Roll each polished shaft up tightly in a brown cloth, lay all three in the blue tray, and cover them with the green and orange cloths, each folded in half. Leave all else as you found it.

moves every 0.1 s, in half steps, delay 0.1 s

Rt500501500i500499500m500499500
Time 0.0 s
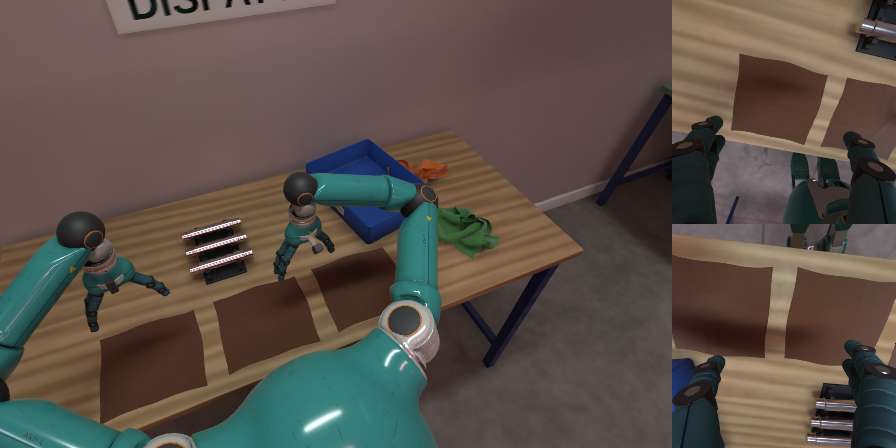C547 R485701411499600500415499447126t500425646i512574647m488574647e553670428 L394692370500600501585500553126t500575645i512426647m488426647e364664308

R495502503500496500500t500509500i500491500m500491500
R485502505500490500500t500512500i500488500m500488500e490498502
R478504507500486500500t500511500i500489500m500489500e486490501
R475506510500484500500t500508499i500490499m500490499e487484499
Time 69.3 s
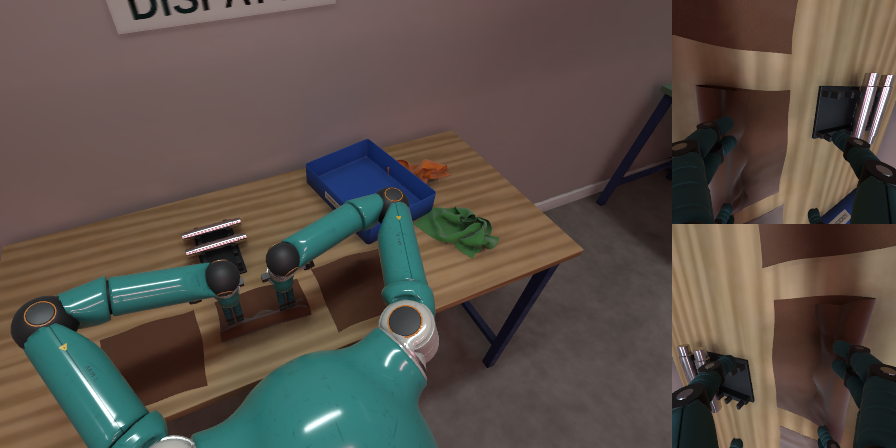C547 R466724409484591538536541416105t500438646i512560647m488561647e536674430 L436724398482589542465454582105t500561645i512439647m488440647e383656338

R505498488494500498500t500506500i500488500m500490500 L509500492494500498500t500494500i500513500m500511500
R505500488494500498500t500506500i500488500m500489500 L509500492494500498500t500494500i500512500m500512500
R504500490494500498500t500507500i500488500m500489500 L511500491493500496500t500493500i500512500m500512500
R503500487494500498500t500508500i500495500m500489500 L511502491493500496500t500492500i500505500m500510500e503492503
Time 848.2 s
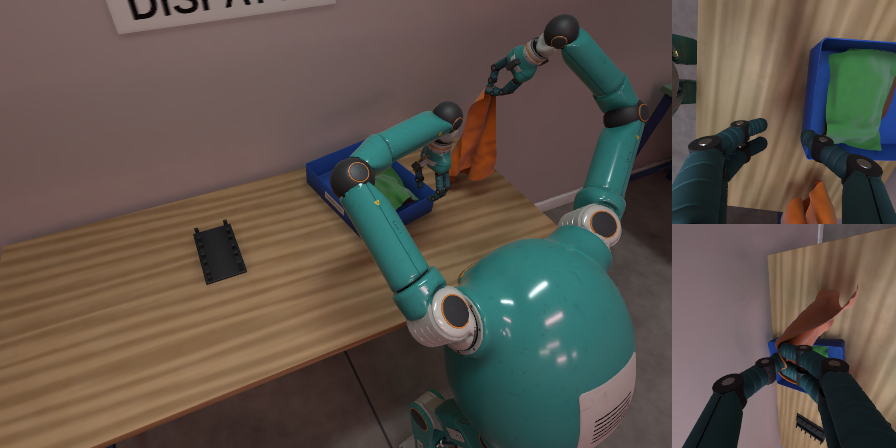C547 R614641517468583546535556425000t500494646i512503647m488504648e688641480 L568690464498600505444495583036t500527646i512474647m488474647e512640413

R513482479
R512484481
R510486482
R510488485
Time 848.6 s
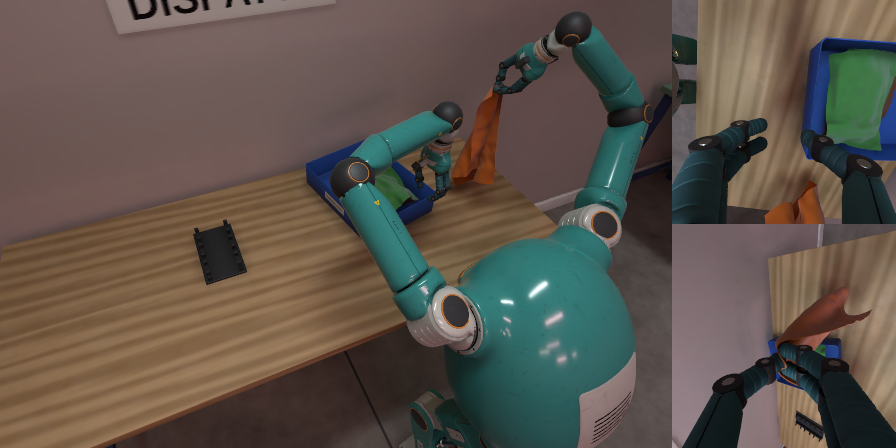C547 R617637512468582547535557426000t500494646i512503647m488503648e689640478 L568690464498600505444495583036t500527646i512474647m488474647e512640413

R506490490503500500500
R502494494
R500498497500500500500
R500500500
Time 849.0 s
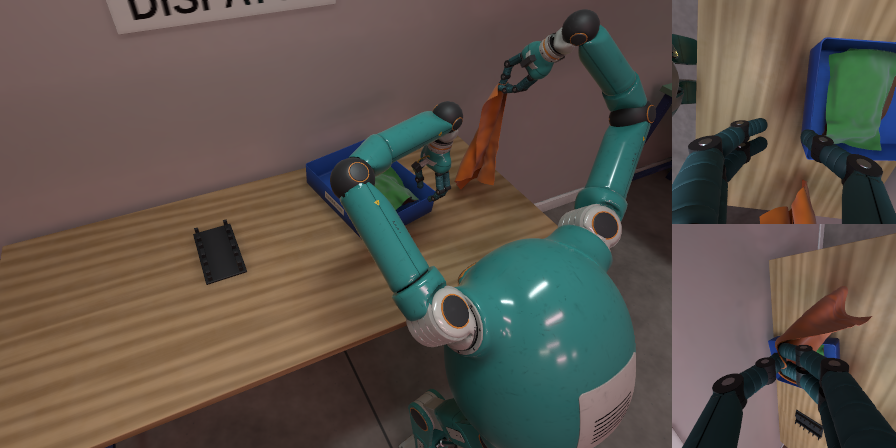C547 R618635510468581548535558426000t500494646i512503647m488503648e690640478 L568690464498600505444495583036t500527646i512474647m488474647e512640413

hold
hold
hold
hold
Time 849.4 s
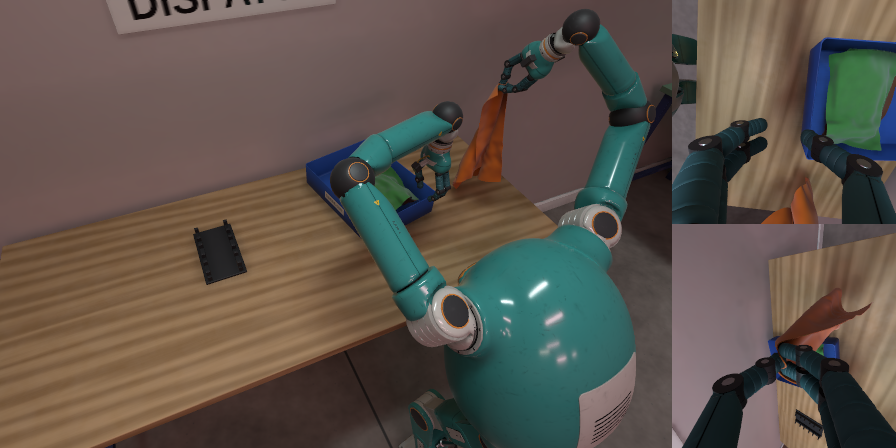C547 R618635510468582548535557426000t500494646i512503647m488503648e690640478 L568690464498600505444495583036t500527646i512474647m488474647e512640413

hold
hold
hold
hold
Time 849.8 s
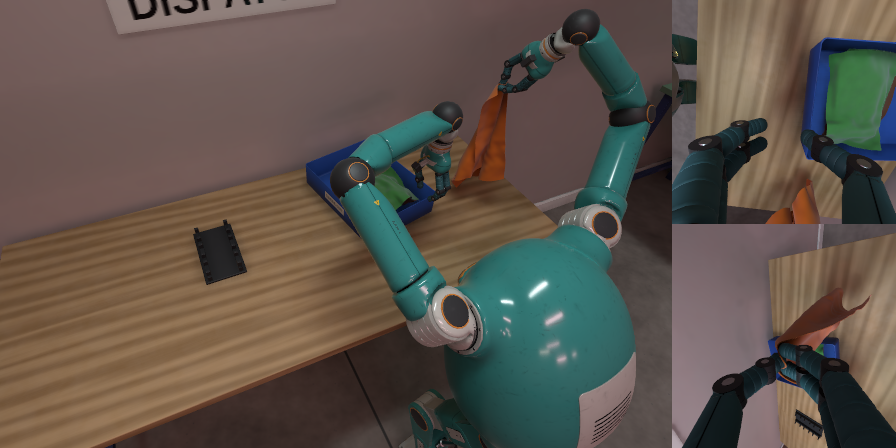C547 R618635510468582548535557426000t500494646i512503647m488503648e690640478 L568690464498600505444495583036t500527646i512474647m488474647e512640413

hold
hold
hold
hold
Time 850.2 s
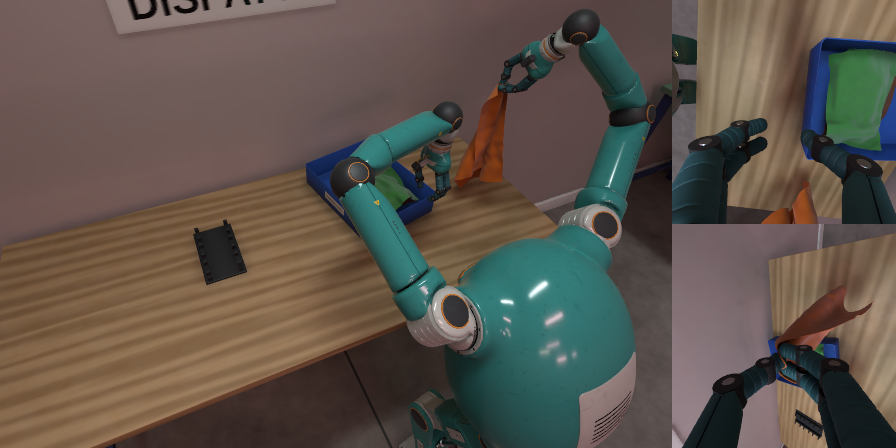C547 R618635510468582548535557426000t500494646i512503647m488503648e690640478 L568690464498600505444495583036t500527646i512474647m488474647e512640413

hold
hold
hold
hold
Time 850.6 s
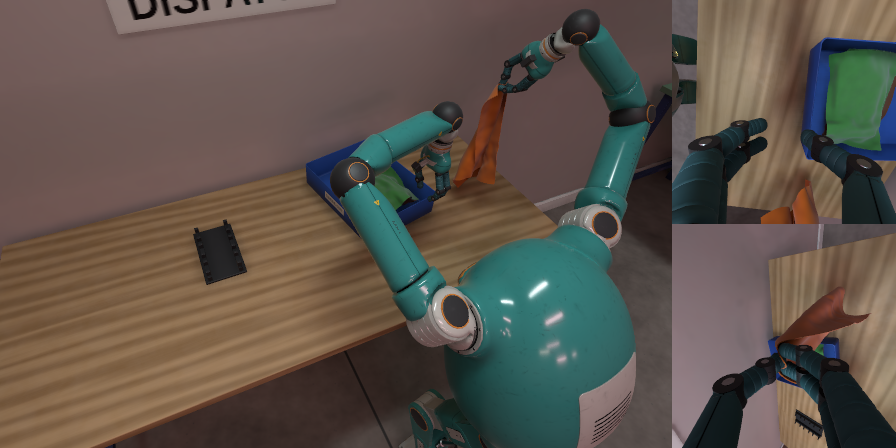C547 R618635510468582548535557426000t500494646i512503647m488503648e690640478 L568690464498600505444495583036t500527646i512474647m488474647e512640413

hold
hold
hold
hold
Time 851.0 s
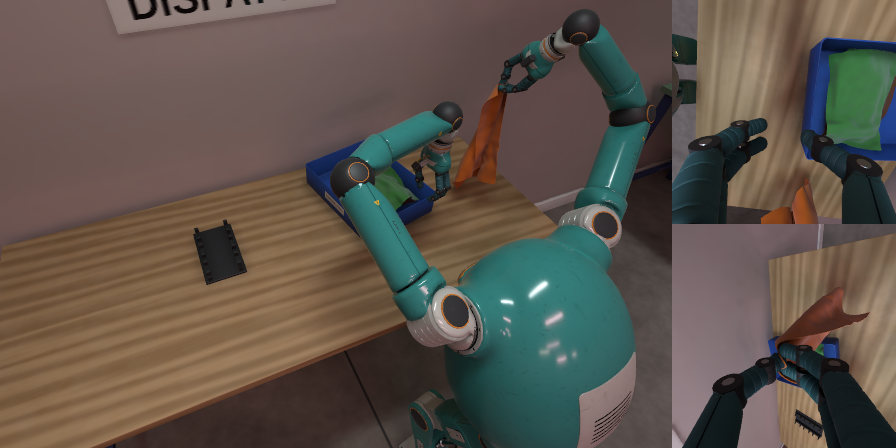C547 R618635510468582548535557426000t500494646i512503647m488503648e690640478 L568690464498600505444495583036t500527646i512474647m488474647e512640413

hold
hold
hold
hold
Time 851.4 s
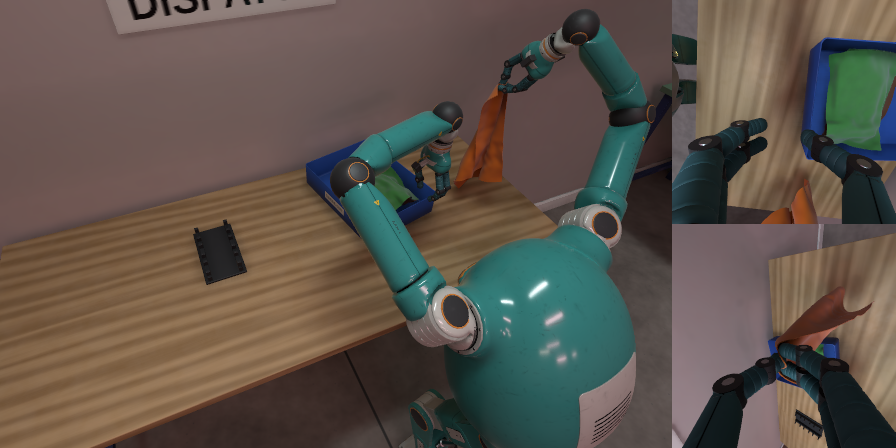C547 R618635510468582548535557426000t500494646i512503647m488503648e690640478 L568690464498600505444495583036t500527646i512474647m488474647e512640413

hold
hold
hold
hold
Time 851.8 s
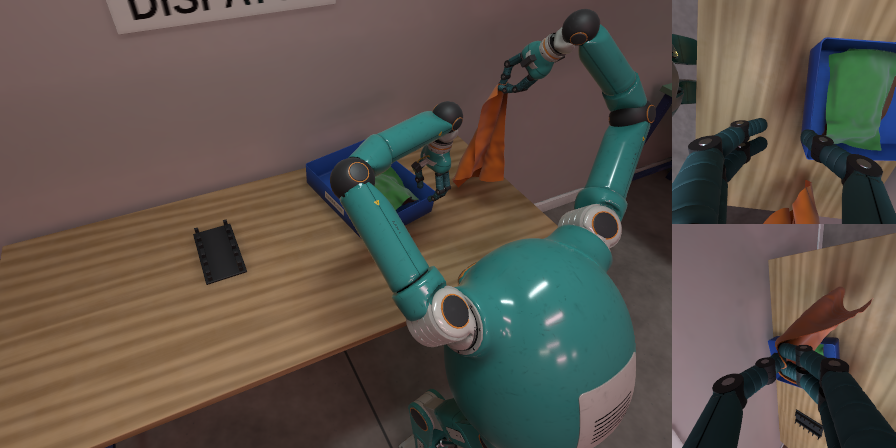C547 R618635510468582548535557426000t500494646i512503647m488503648e690640478 L568690464498600505444495583036t500527646i512474647m488474647e512640413

hold
hold
hold
hold
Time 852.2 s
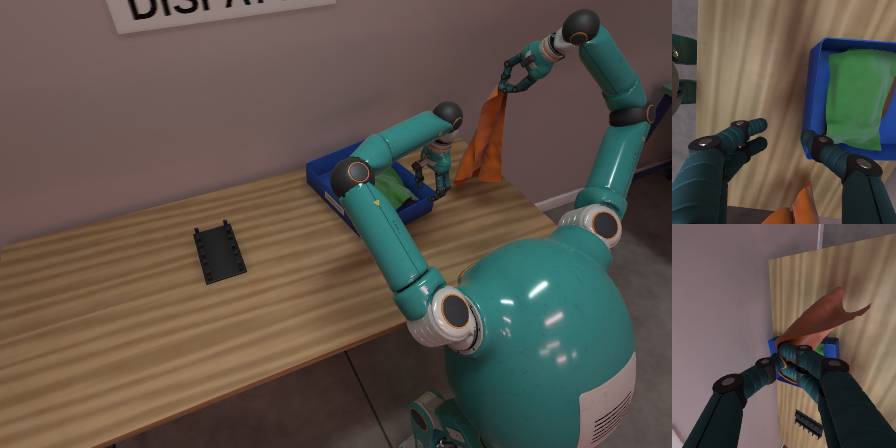C547 R618635510468582548535557426000t500494646i512503647m488503648e690640478 L568690464498600505444495583036t500527646i512474647m488474647e512640413

hold
hold
hold
hold
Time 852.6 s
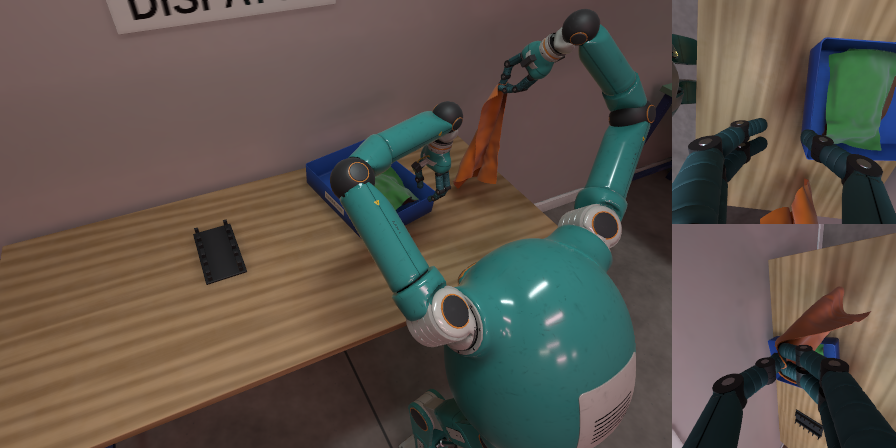C547 R618635510468582548535557426000t500494646i512503647m488503648e690640478 L568690464498600505444495583036t500527646i512474647m488474647e512640413

hold
hold
hold
hold
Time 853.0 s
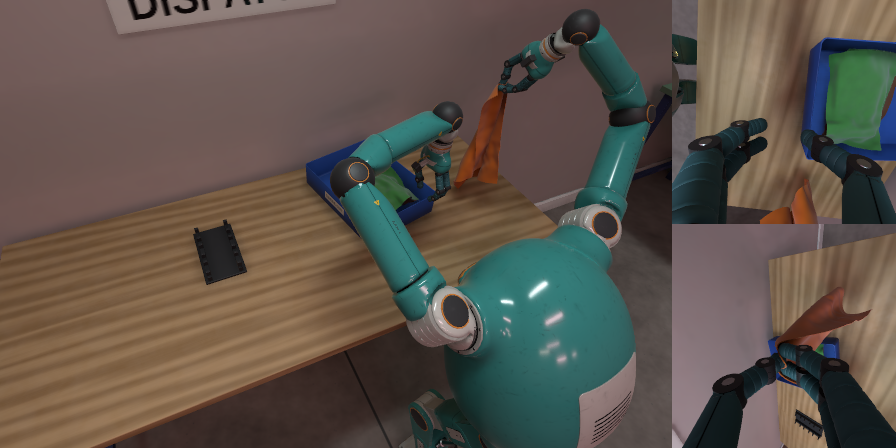C547 R618635510468582548535557426000t500494646i512503647m488503648e690640478 L568690464498600505444495583036t500527646i512474647m488474647e512640413

hold
hold
hold
hold
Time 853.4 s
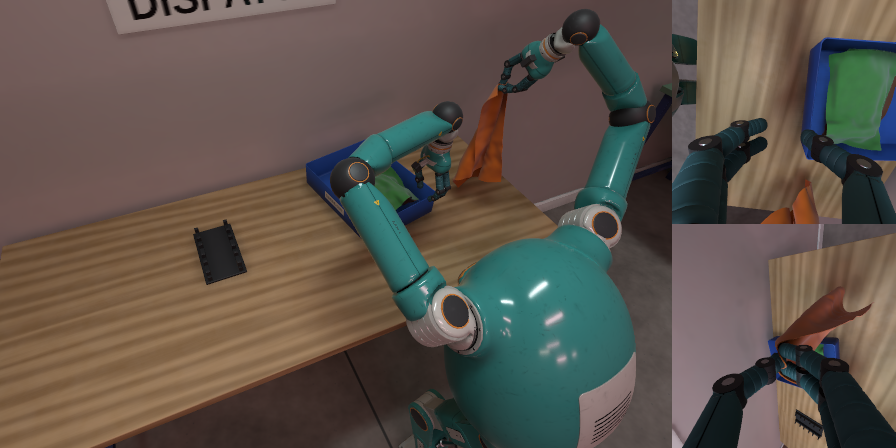C547 R618635510468582548535557426000t500494646i512503647m488503648e690640478 L568690464498600505444495583036t500527646i512474647m488474647e512640413

hold
hold
hold
B495497501
B484491503
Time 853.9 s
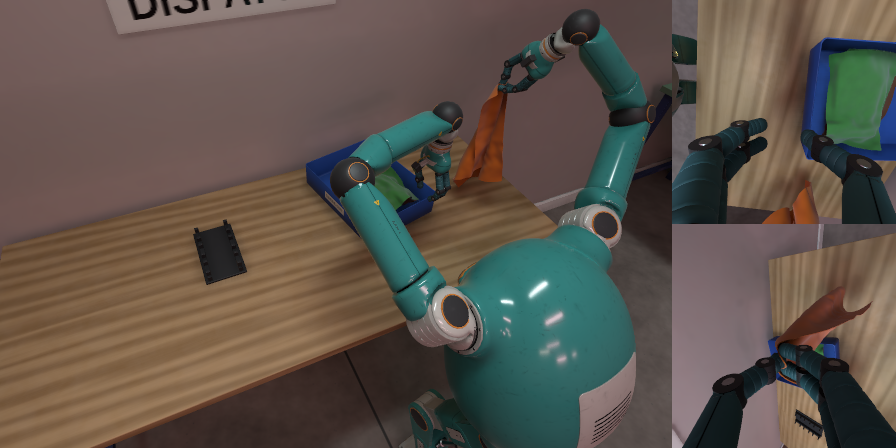C547 R618635510468582548535557426000t500494646i512503647m488503648e690640478 L568690464498600505444495583036t500527646i512474647m488474647e513640412

B470483506
B459477508
B453473509
B453473510
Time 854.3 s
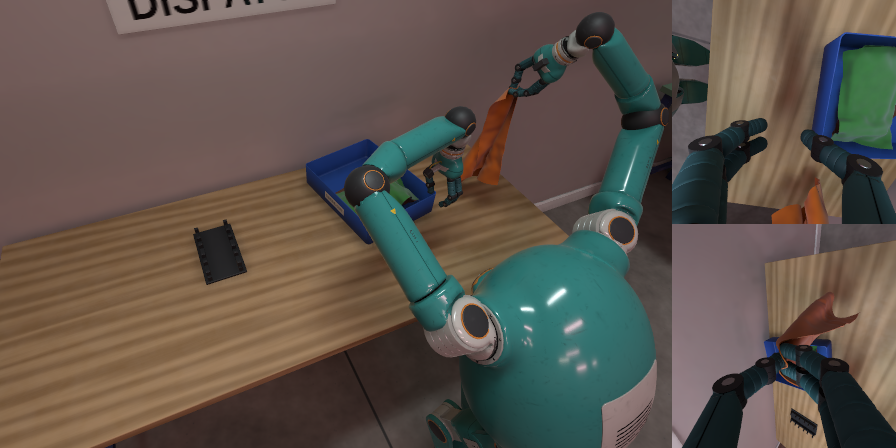C547 R629635502467582547537557427000t500494646i512503647m488503648e704640470 L580690455498600504443495582036t500527646i512474647m488474647e528640401

B458475509
B467481507
B479488504
hold
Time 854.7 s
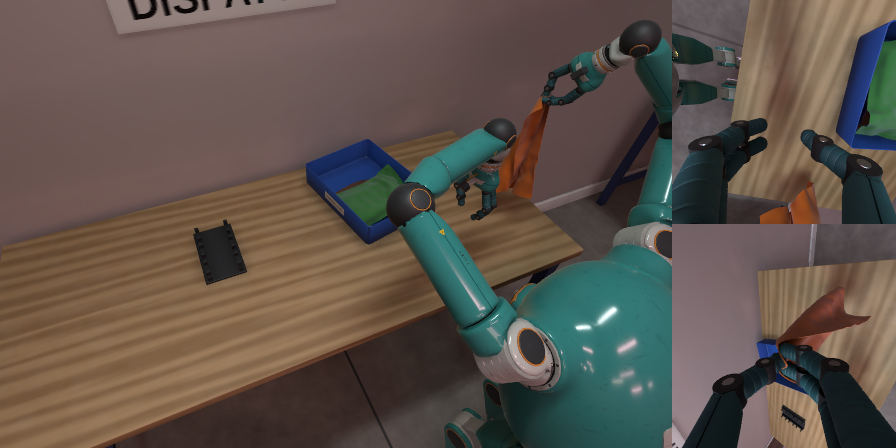C547 R644635493465581547538558428000t500494646i512503647m488503648e717640464 L596690445497600505441495580036t500527646i512474647m488474647e542639391

hold
hold
hold
L505498497
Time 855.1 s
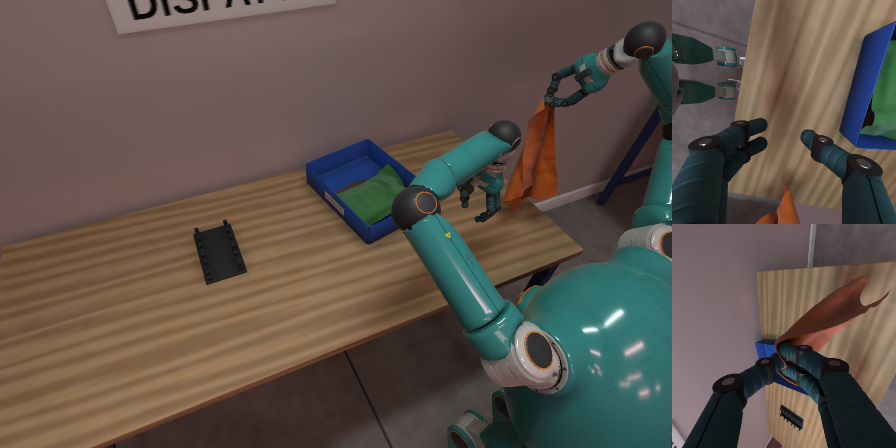C547 R643635493466582546539557428000t500494646i512503647m488503648e717640464 L595691445498600504440495580036t500527646i512474647m488474647e542640391

hold
hold
hold
hold
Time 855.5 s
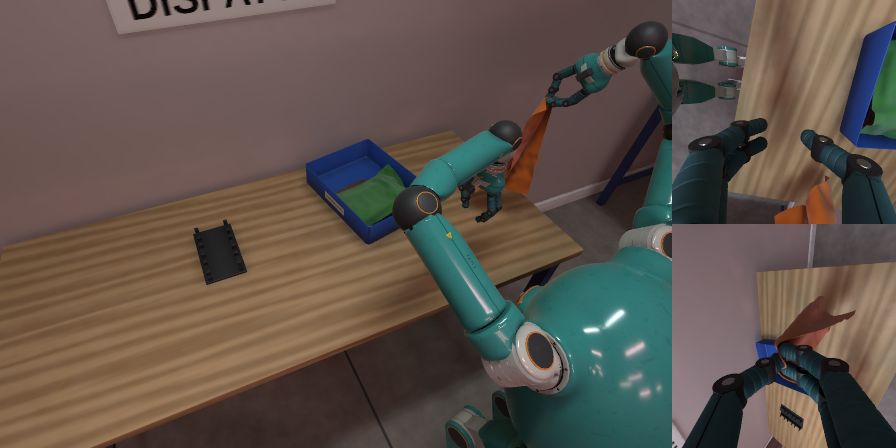C547 R644635493466582547538557428000t500494646i512503647m488503648e717640464 L596690445497600504440495580036t500527646i512474647m488474647e542640391

R501500498
hold
hold
hold
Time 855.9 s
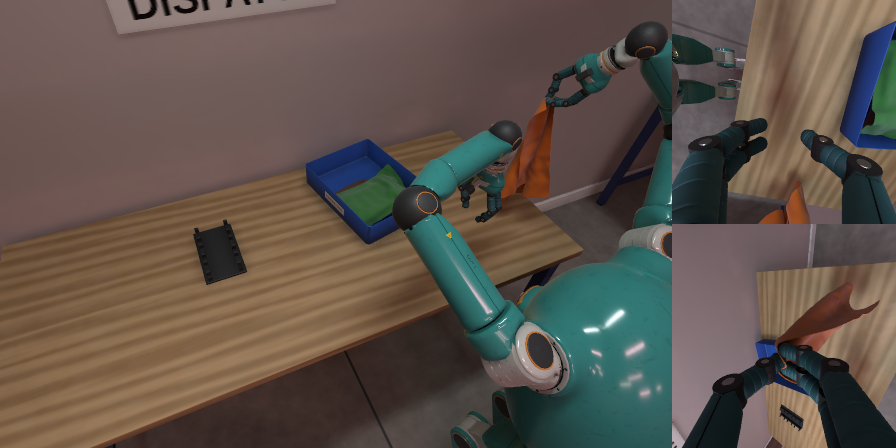C547 R644635493466582547538557428000t500494646i512503647m488503648e717640464 L596690445497600504440495580036t500527646i512474647m488474647e542640391

hold
hold
hold
R500500500499502502500 L499502502501500498500t500502500i500498500m500498500
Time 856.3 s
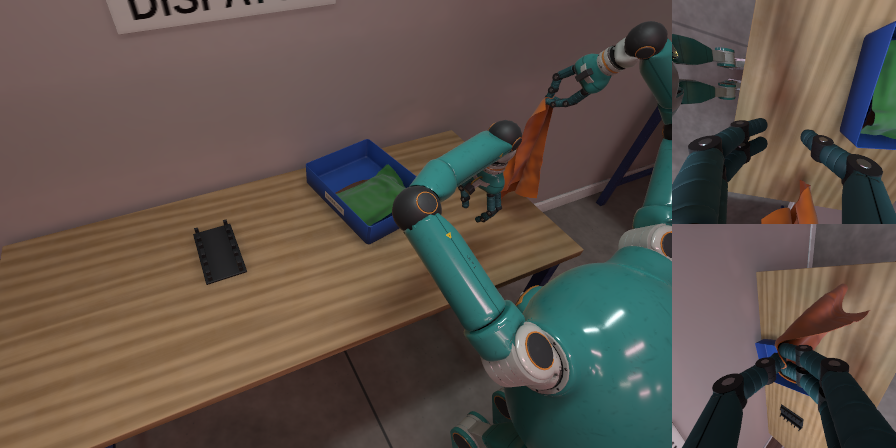C547 R644635493466582547538557428000t500494646i512503647m488503648e717640464 L596690445497600504440495580036t500527646i512474647m488474647e542640391

R498500499497504503500 L496502502503500497500t500511500i500489500m500489500
R497498500497508503500 L494502500504500495500t500517500i500483500m500483500
R496498499498510506500 L493504502504500495500
R497500497496510507500 L492506503505500494500
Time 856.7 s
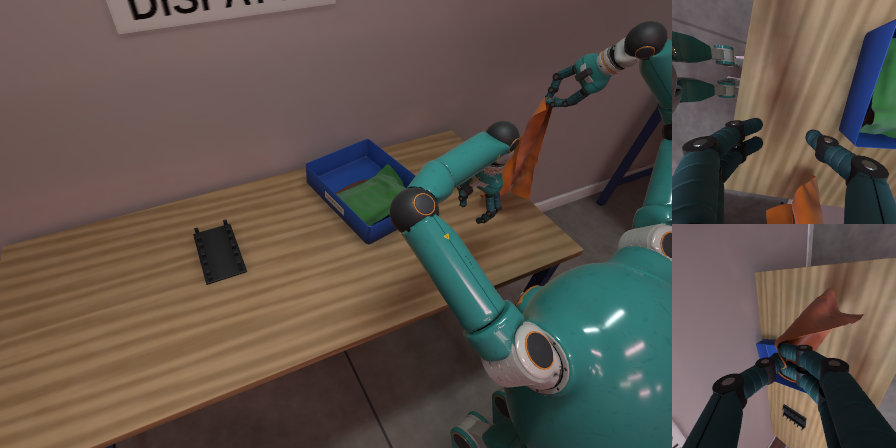C547 R644635493466582547534557425000t500494646i512503647m488503648e716640464 L595691445500600507440495580059t500539646i512463647m488463647e540641390

R498500499495512506500 L492506503507500492500
R497498497495514506500 L492506503508500491500t500501500i500499500
R495498496495514509500 L489506504508502491500
R495498496495516509500 L488508505508502491500
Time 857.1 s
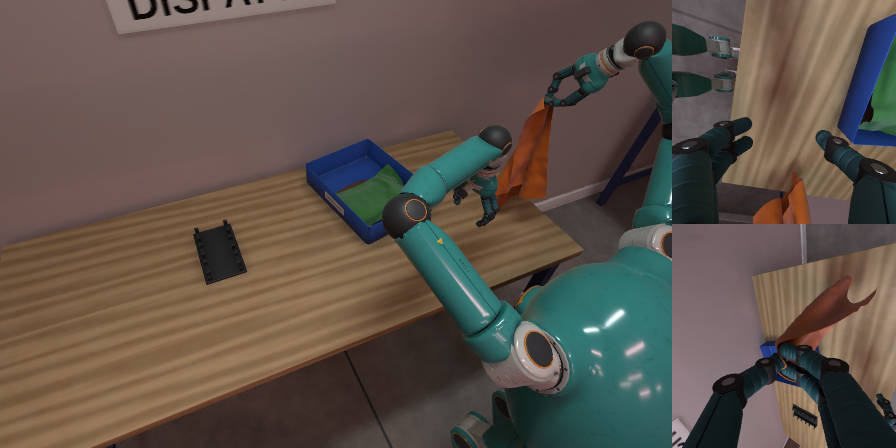C547 R643635492466582547524556420000t500494646i512503647m488503648e716639464 L593692446506599512440494580069t500544646i512457647m488457647e535643387

R497498497494518510500 L488508505509500489500
R496498499492518512500 L488510505511500488500
R494498498492518512500 L488510505511500488500
R494500495492520512500 L486508507508500488500
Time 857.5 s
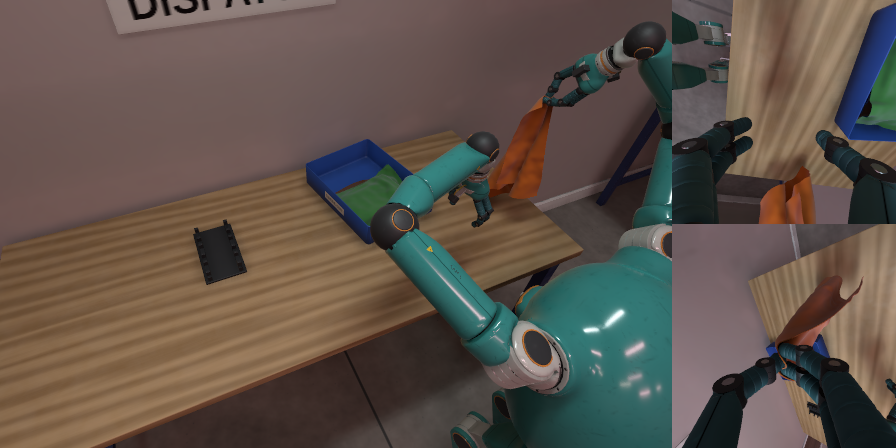C547 R642634492465581547509553415000t500494646i512503647m488503648e715639464 L591694447514597518440493580070t500544646i512457647m488457647e529647383

R494498495492522512500 L486508507508502488500
R494498498492522512500 L486510507511502488500
R494498498492522512500 L486510504511500488500
R494498495491522513500 L486510504511500488500
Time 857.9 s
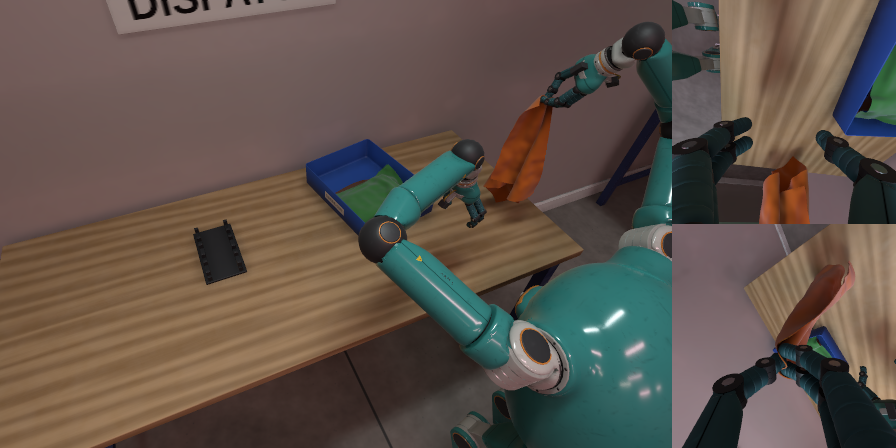C547 R641634491466581547493548413000t500494646i512503647m488503647e714639465 L588696449521595524441493580070t500544646i512457647m488457647e525650380

R494498495491522513500 L488510505511500488500
R494498498491524513500 L488510505509500489500
R494498498491524513500e498492496 L488508505509500489500
R494498495491524513500 L488508505509502489500
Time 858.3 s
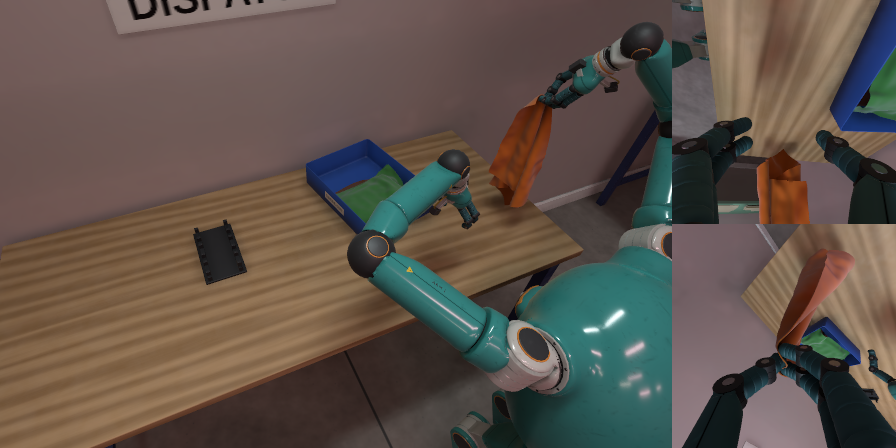C547 R639634490466581548470539413000t500494646i512503647m488503647e713637464 L585698450530590532440492579070t500544646i512457647m488457647e519656374

R494500495491524513500 L490508505508502491500
R494500498491522513500 L490508505508500491500
R494498498491522513500 L490508505507500492500
R494498495491524513500 L492506503507500492500
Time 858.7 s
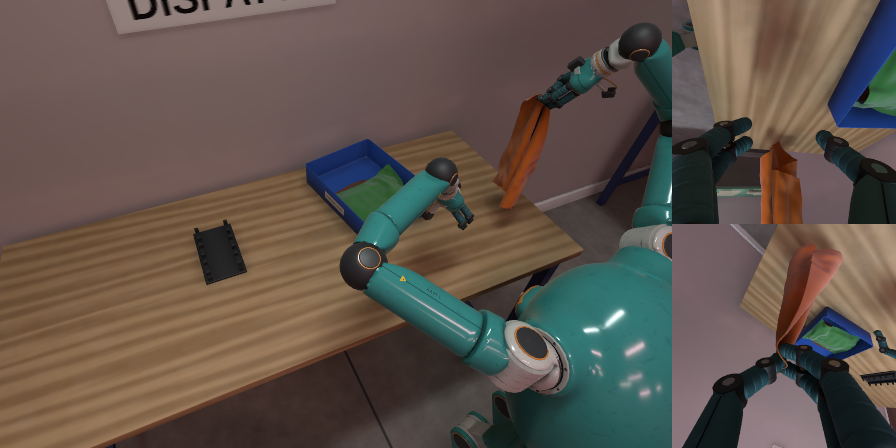C547 R638633489466581548452529417000t500494646i512503647m488503647e712637464 L583699451537585537440492579070t500544646i512457647m488457647e516659370

R494498495491522513500 L493504502504500493500
R494498498492522512500 L496504502504500495500
R494498498491522511500 L497502503503500497500
R495500496491520511500
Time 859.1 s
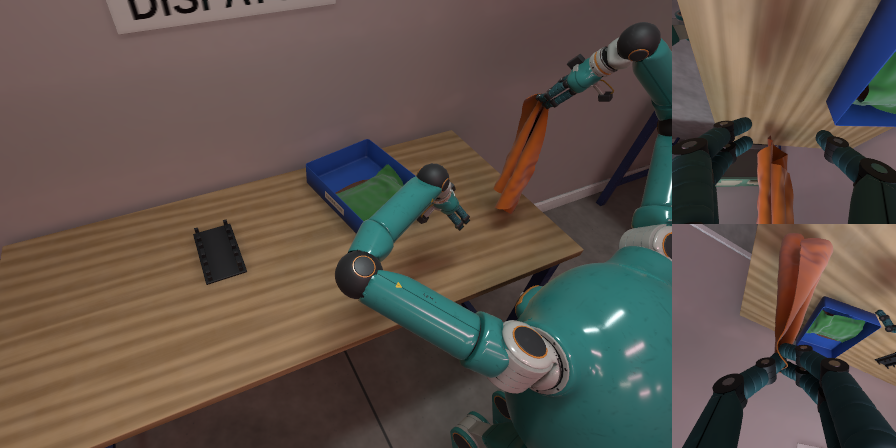C547 R637633488467581548436519425000t500494646i512503647m488503647e711636464 L582700452540582540440491579070t500544646i512457647m488457647e515661368

R495500496492520512500
R494498498492518512500
R494498498494518510500
R495500496495516509500
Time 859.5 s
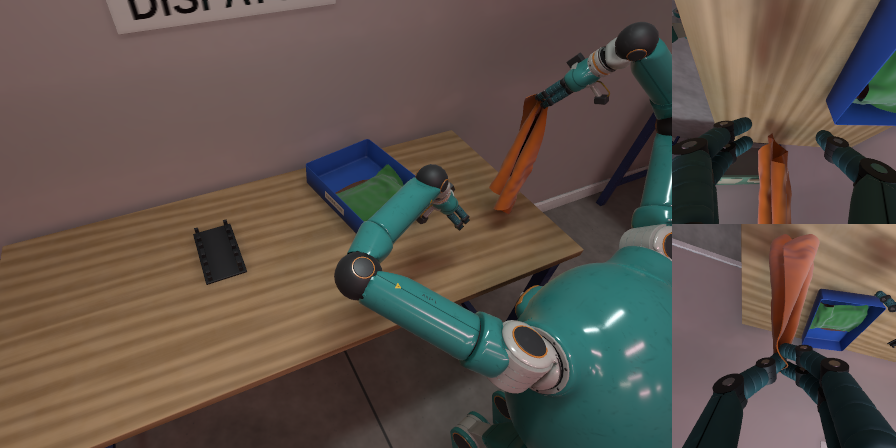C547 R636633488467581548425508434000t500494646i512503647m488503647e710635465 L582700452541582540440492579070t500544646i512457647m488457647e514662368

R497500497495516509500
R497498497495514509500
R497498497495512506500
R497498497495510506500
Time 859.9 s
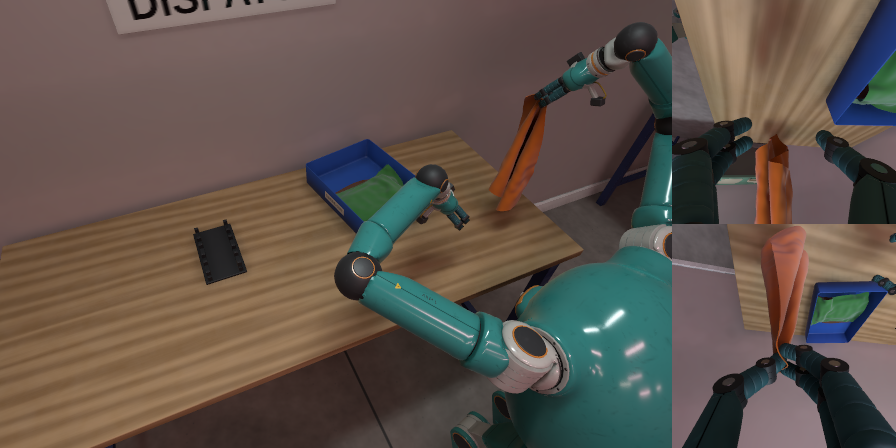C547 R635633487467581548418501443000t500494646i512503647m488502647e709635465 L582700452541582540440492579070t500544646i512457647m488457647e514661368

R497500500495510506500
R498500499498508506500e504496495
R498500499499506504500
hold
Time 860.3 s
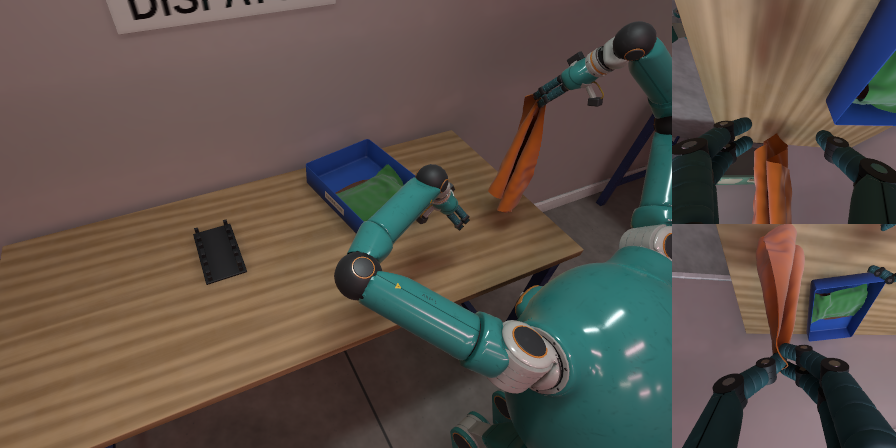C547 R634633487467581548414496449000t500494646i512503647m488502647e709634464 L582700452541582540440492579070t500544646i512457647m488457647e514662368

hold
hold
hold
hold
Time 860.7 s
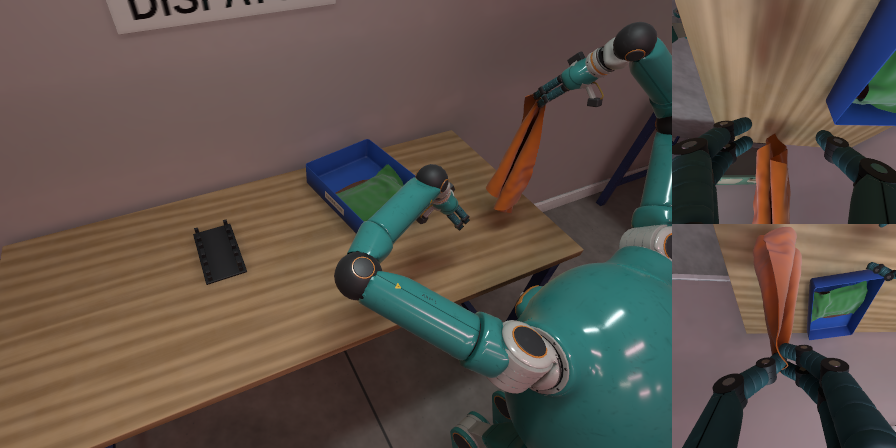C547 R634632487467581548414495450000t500494646i512503647m488502647e709634464 L582700452541582540440492579070t500544646i512457647m488457647e514662368

hold
hold
hold
hold
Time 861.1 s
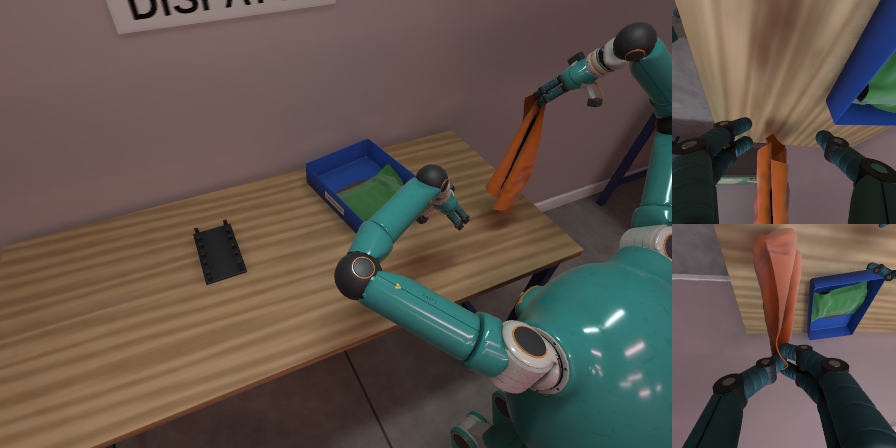C547 R634632487467581548414495450000t500494646i512503647m488502647e709634464 L582700452541582540440492579070t500544646i512457647m488457647e514662368

hold
hold
hold
hold
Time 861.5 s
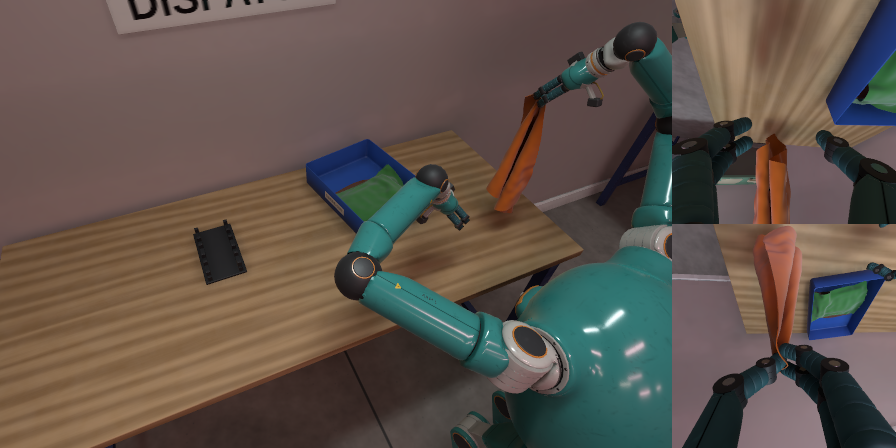C547 R634632487467581548414495450000t500494646i512503647m488502647e709634464 L582700452541582540440492579070t500544646i512457647m488457647e514662368

hold
hold
hold
hold
